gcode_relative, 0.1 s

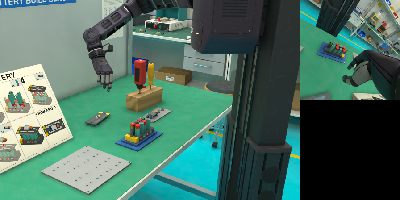R 371 -319 172, 1 0 -100, -42 91 0, 10, tips 13 23 104, 13 56 105, 6 36 62, -8 34 55, -18 33 50. Base. Camera 390 967 605, -14 -93 -35, -99 14 3

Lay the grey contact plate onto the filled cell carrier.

M100 (base) 0.0 -2.2 0.2
